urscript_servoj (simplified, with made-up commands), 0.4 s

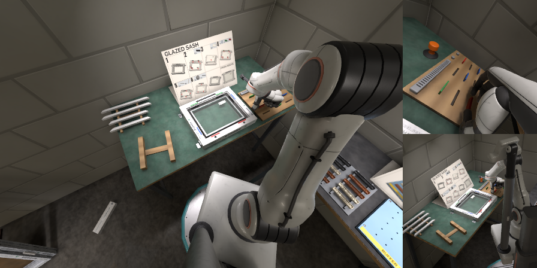R joints -12 22 115 -77 40 98, 653 20 23, 5 -4 -100, 74 -67 6, 25, tips 23 34 154, 24 99 156, 9 62 106, -14 57 94, -30 55 85. Torso joints 470. Base. Camera 4 178 698, 46 15 -87, 32 -95 0
servoj([-0.2152, 0.3901, 2.0105, -1.3443, 0.7058, 1.7182])
rq_move(209)
set_thumb([0.023, 0.034, 0.154])
set_index([0.024, 0.099, 0.156])
set_middle([0.009, 0.062, 0.106])
set_ring([-0.014, 0.057, 0.094])
set_little([-0.030, 0.055, 0.085])
set_torso([0.470])
set_base([0.000, 0.000, 0.0000])

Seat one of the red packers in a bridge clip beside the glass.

rq_move(224)
set_thumb([0.023, 0.040, 0.154])
set_index([0.024, 0.094, 0.156])
